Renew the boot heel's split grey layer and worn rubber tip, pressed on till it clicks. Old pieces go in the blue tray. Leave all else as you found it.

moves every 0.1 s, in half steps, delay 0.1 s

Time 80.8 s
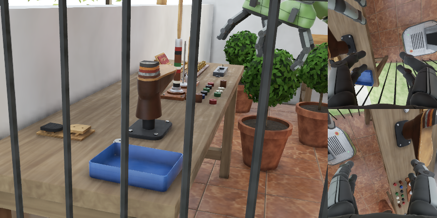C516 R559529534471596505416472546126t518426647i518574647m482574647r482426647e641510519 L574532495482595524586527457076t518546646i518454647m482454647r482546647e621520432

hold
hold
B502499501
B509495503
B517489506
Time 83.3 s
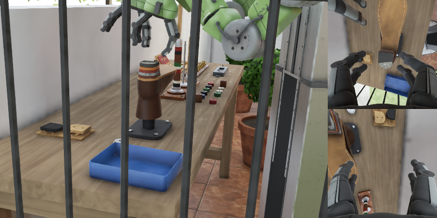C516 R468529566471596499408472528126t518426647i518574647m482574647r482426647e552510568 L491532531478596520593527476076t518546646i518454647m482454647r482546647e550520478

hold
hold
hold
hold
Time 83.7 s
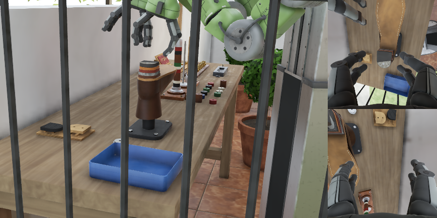C516 R469529565471596500408472528126t518426647i518574647m482574647r482426647e552510568 L491532530478595520593527476076t518546646i518454647m482454647r482546647e550520478

hold
hold
R501500496 L502498494
R497502495 L496498492
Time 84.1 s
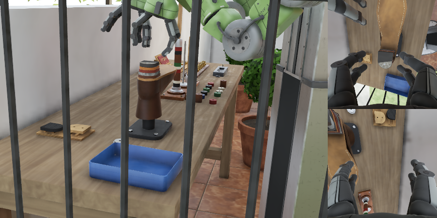C516 R468529566471596499408472528126t518426647i518574647m482574647r482426647e551510568 L491532531478595520593527476076t518546646i518454647m482454647r482546647e550520478

R496504494499498502500 L494500494
R496506494 L495500496499500502500
hold
hold
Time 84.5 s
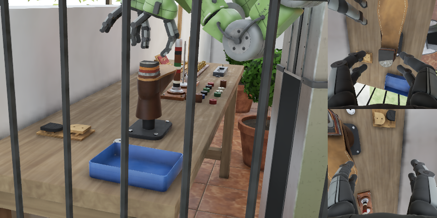C516 R467530565470595499408472527126t518426647i518574647m482574647r482426647e551511568 L489532529477595520593527475076t518546646i518454647m482454647r482546647e550520478

hold
R503498497
hold
L501502498497500497500t500494501i500505500m500505500r500495500
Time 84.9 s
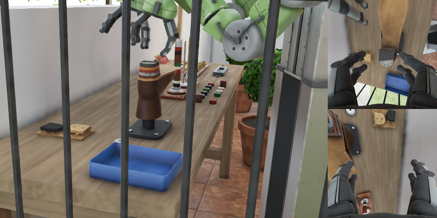C516 R467530564470595499408472527126t518426647i518574647m482574647r482426647e551511568 L490532529477595519593527475076t518546646i518454647m482454647r482546647e550520478

L501508498491500489500
L500516500487500483500t500495500i500505500m500505500r500495500
L499522502485500482500t500495500i500505500m500505500r500495500
L500526500485500482500t500495500i500505500m500505500r500495500
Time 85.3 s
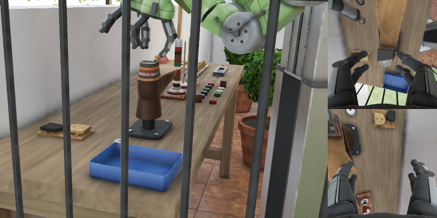C516 R467530564470595499408472527126t518426647i518574647m482574647r482426647e551511568 L489534529484598514595519474066t518541647i518459647m482459647r482541647e548515479

L500528500485500482500t500495500i500505500m500505500r500495500
L500528500486498485500t500495500i500505500m500505500r500495500
L503524499490500491500t500495500i500505500m500505500r500495500
L503520499495500496500t500495500i500505500m500505500r500495500e497498503
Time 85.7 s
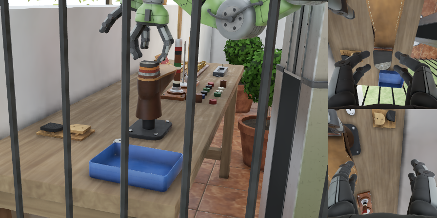C516 R467530564470595499408472527126t518426647i518574647m482574647r482426647e551511568 L489540529498600502596503473054t518535647i518464647m482464647r482536647e545508482

L503512499t500495500i500505500m500505500r500495500e500500500
L503506499t500495500i500505500m500505500r500495500e502502501
Lt500499500i500500499m500501500r500495500e500502500
Lr500495500
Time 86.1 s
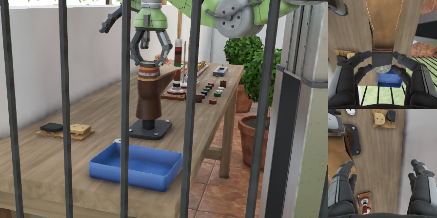C516 R467530564470595499408472527126t518426647i518574647m482574647r482426647e551511568 L489543529500600500596500473046t518530647i518468647m482469647r482530647e544507483

Lt500493498i500509498m500509498r500493498
Lt500487497i500518497m500518496r500485496
Rt500505500i500495500m500495500r500505500 Lt500483495i500525494m500525493r500478493
Rt500511500i500489500m500489500r500511500
Rt500511500i500489500m500489500r500511500 Li500523494m500522493
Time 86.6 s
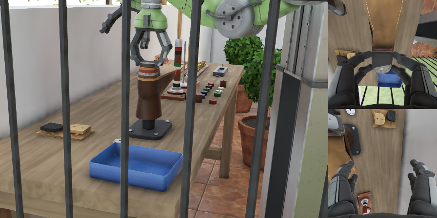C516 R467530564470595499408472527120t518432647i518568647m482568647r482432647e551511568 L489543529500600500596500473043t518529647i518470646m482470646r482528646e545508482

Rt500509499i500489499m500489499r500511499 Li500522494
Rt500507500i500489500m500489500r500511500
Rt500505500i500489500m500489500r500511500
Rt500506500i500488500m500488500r500512500
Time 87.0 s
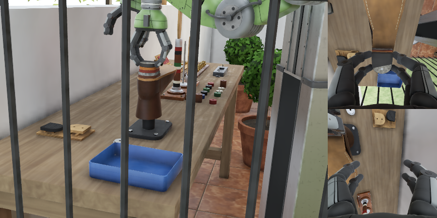C516 R467530564470595499408472527095t518443647i518554647m482554647r482446647e551511568 L489543529500600500596500473043t518529647i518470646m482470646r482528646e545508482

Rt500507500i500489500m500489500r500511500
Rt500508500i500496500m500496500r500504500
Rt500508500i500495500m500495500r500505500
Rt500509500
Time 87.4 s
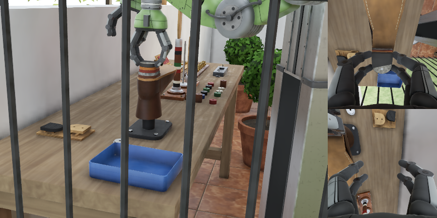C516 R467530564470595499408472527078t518451647i518545647m482545647r482455647e551511568 L489543529500600500596500473043t518529647i518470646m482470646r482528646e545508482

Rt500501500i500491499m500491499r500509499
Rt500515499i500472495m500472495r500528495
Rt500502500i500501500m500501500r500499500
L503494499
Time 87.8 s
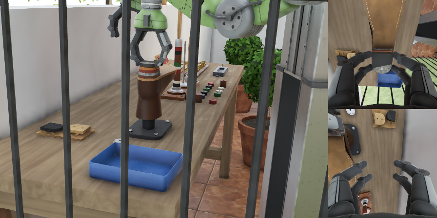C516 R467530564470595499408472527050t518462647i518528645m482528645r482472645e551511568 L489543529500600500596500473043t518529647i518470646m482470646r482528646e545508482

L503484499
L503474499
L503464499502500501500
L504466487503500503500
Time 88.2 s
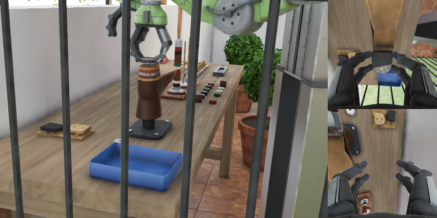C516 R467530564470595499408472527067t518458647i518541647m482541647r482459647e551511568 L489540529500600500596500473043t519529647i518469646m482470646r482528646e544505483

L500466468505500510500
R504500495501500498500 L494472441506500515500
R509500486e498500499 L491482413509500518500e555500447
R521500467499500496500e507498498 L492494396508500521500
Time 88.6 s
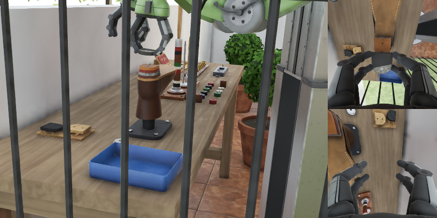C516 R468530564471596499408472527067t518458647i518542647m482542647r482458647e551511568 L488533520491600504596509473043t519529647i518469646m482470646r482528646e548504478

R532502447498500493500e516488501 L491506392506500521500
R541504432497500491500e516490501 L493522394502500520500e534518480
R548504423494500492500 L491540400499498516500
R550508419494500487500 L492560409496498513500
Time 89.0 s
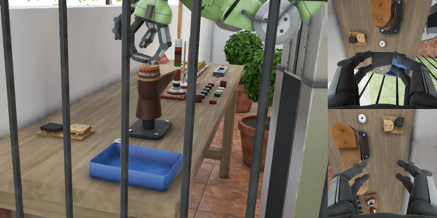C516 R475531551476597498406478527067t518458647i518542647m482542647r482458647e554510568 L486536497477597509593524474043t519529647i518469646m482470646r482528646e563508468

R550510418497498482500 L492572422494498506500
R545516422501498477500 L492584430491500501500
R538522430504500474500 L492590436490500499500
R527526450504500476500 L492594442491498497500
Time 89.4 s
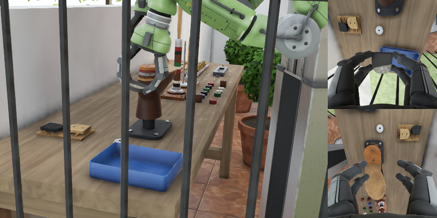C516 R487535532493600499404493527067t518458647i518542647m482542647r482458647e552505567 L484555478473596504593527473043t519529647i518469646m482470646r482528646e573517468

R515526473503500484500 L494594448492498497500
R507522492 L495596452494500500500
R503514499499500497500 L496600454495500503500
R501506503 L499594464494500504500
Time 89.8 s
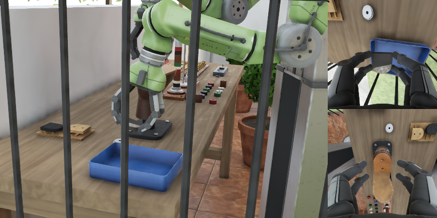C516 R489539529500600500404500527067t518458647i518542647m482542647r482458647e550505566 L482577466474597500593525473043t519529647i518469646m482470646r482528646e575522470

L501580477496500505500
L501564490
L501546496
L502528501
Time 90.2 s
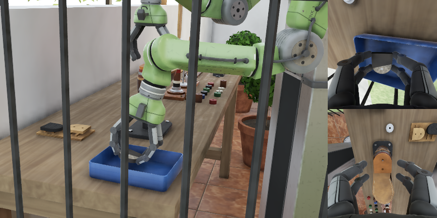C516 R489540529500600500404500527067t518458647i518542647m482542647r482458647e551505566 L482590463472596498593526472043t519529647i518469646m482470646r482528646e576524471

hold
hold
hold
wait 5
R501512503t500505500i500495500m500495500r500505500 Lt500492498i500512498m500511498r500489497
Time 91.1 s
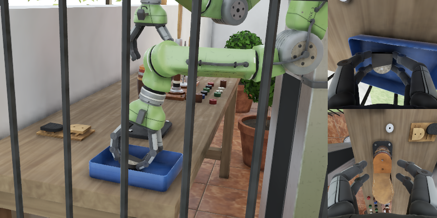C516 R489540529500600500404500527067t518458647i518542647m482542647r482458647e551505566 L482593463472596498592526472043t519529646i518469646m482470646r482528646e576525471

R501526503 L500498500t500499500i500501500m500501500r500499500
R502532501t500505500i500495500m500495500r500505500 L500490500t500501500i500499500m500499500r500501500
R502530501t500505500i500495500m500495500r500505500 L500478500t500501500i500499500m500499500r500501500
R502522501t500505500i500495500m500495500r500505500 L502460501t500502500i500498500m500499500r500502500
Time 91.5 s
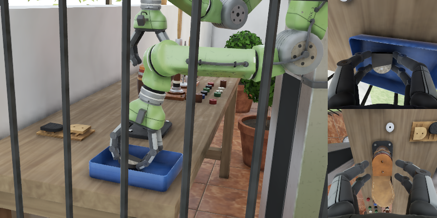C516 R489545529500600500404500527057t518463647i518537647m482537647r482463647e551510566 L482591463472596498592526472047t519530647i518467647m482468647r482530647e576524471

R502512501t500505500i500495500m500495500r500505500 L502450501t500502500i500498500m500498500r500502500
R502506501t500505500i500495500m500495500r500505500 L503468499t500509500i500492500m500492500r500510500
Rt500501500i500495500m500499500r500501500 L502490501t500508500i500494500m500493500r500509500
Rt500503499i500496499m500496499r500504499
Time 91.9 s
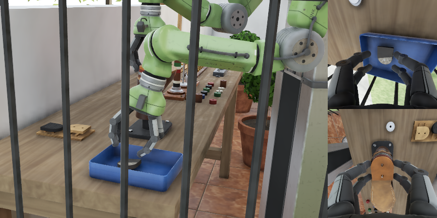C516 R489548529500600500404500527049t518468647i518533647m482533647r482467647e551512566 L482584463472596498592526472053t519534647i518465647m482466647r482533647e576523471

Rt500506498i500491498m500490498r500509498
Rt500510498i500486497m500485497r500514497
Rt500510498r500514497
R502494501 L503494505t500505500i500494500m500494500r500505500
R502486501 L503486511t500507500i500493500m500493500r500507500
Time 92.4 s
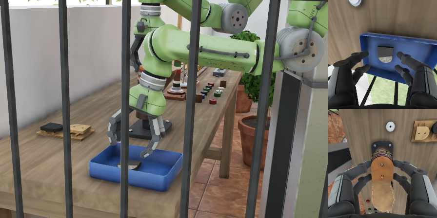C516 R489548529500600500404500527046t518469646i518531646m482532646r482468646e551512566 L482584463472596498592526472063t519540647i518461647m482461647r482540647e576523471

R502476501 L505472525501500498500
R502470501 L506454540501500496500r500503500
R497464508 L508440553503500497500
R489462520 L509430562505500497500
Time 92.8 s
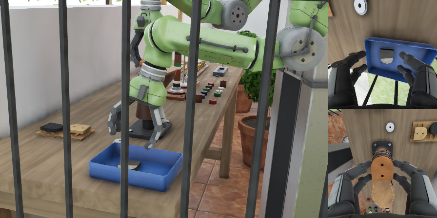C516 R489543529500600500404500527046t518469646i518531646m482532646r482468646e551507566 L483576470474596499593525473076t519546647i518454647m482454647r482546647e576522469

R479468537 L510428566509500499500e489484488
R467476556e497486501 L509426568510502501500e490482491
R459484568 L507426568509502503500
R455492572 L509428568510500501500
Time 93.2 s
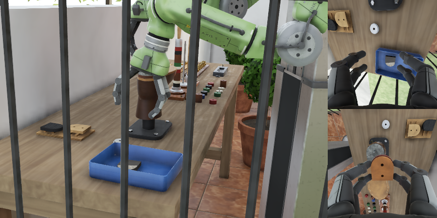C516 R483536539500600499404500527046t518469646i518531646m482532646r482468646e549501566 L484560485473596504593527473076t519546647i518454647m482454647r482546647e574518466

R455494572 L509428568509500499500
R457496572501500503500 L508430570506502494500
R459496568 L509432575503502491500
R463498561 L509434576501500485500
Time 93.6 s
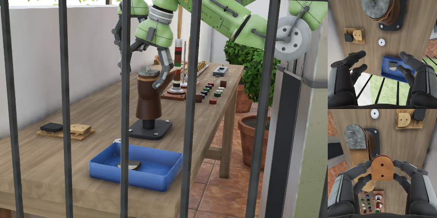C516 R474535553500600499404501527046t518469646i518531646m482532646r482468646e544500566 L486546498474596509593527475076t519546647i518454647m482454647r482546647e568516466

R472498548 L509444583496500482500
R483498532 L509458589492500479500
R492498516 L509478587492500479500
L510504577492500480500
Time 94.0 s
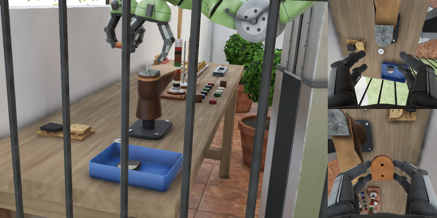C516 R467535563500600499404500527046t518469646i518531646m482532646r482468646e539499567 L487534516487599505596514474076t519546647i518454647m482454647r482546647e553507474

R502498501 L509522556494502485500
R503498499 L506528527497502491500
L504526508500500494500
L501516498
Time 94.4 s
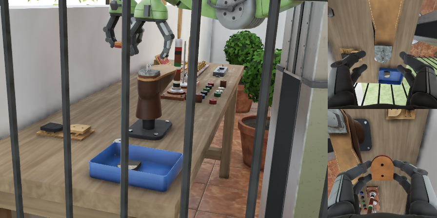C516 R466535564500600500404500527046t518469646i518531646m482532646r482468646e539500567 L489538529499600500596501473076t519546647i518454647m482454647r482546647e544503483

L501508496
hold
hold
hold
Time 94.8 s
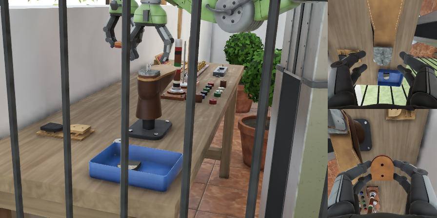C516 R466535564500600500404500527046t518469646i518531646m482532646r482468646e539500567 L489540529500600500596500473076t519546647i518454647m482454647r482546647e544504482

L503510499t500495500i500505500m500505500r500495500
L503520499498500499500
L503526499t500495500i500505500m500505500r500495500
L503530499500502500500t500495500i500505500m500505500r500495500
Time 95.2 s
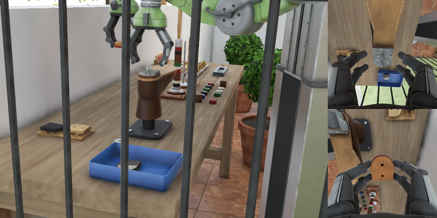C516 R466535564500600500404500527046t518469646i518531646m482532646r482468646e539500567 L489544529500600499596500473067t519542647i518458647m482458647r482542647e544507482

L503530499t500495500i500505500m500505500r500495500
L503524499t500495500i500505500m500505500r500495500
L503516499t500495500i500505500m500505500r500495500
L501510498t500495500i500505500m500505500r500495500
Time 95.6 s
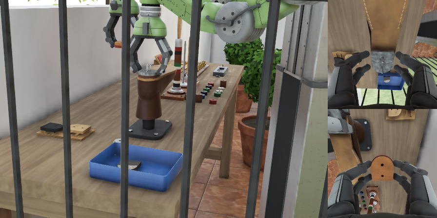C516 R466535564500600500404500527046t518469646i518531646m482532646r482468646e539500567 L489549529500600500596500473055t519536647i518464647m482464647r482536647e545511482

Lt500495500i500505500m500505500r500495500
L503500499t500500499i500501500m500505500r500495500
Lt500498499i500502499m500502499r500498499
Lt500494499i500508499m500507499r500493499
Lt500490498i500514497m500512497r500488497
Lt500489498i500515497m500515497r500486497
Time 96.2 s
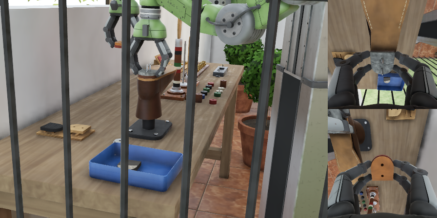C516 R466535564500600500404500527046t518469646i518531646m482532646r482468646e539500567 L489550529500600500596500473051t519533646i518466646m482467647r482533647e545511482

L503496499m500514497r500486497
L503488499
L502476501
L502466501
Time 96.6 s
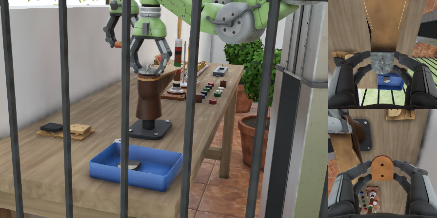C516 R466535564500600500404500527046t518469646i518531646m482532646r482468646e539500567 L489547529500600500596500473050t519533646i518466646m482468646r482532646e545510482

L501460496501502503500
L501458484502504507500
L498460468504508512500
Re500502500 L493476439507514517500e544492456
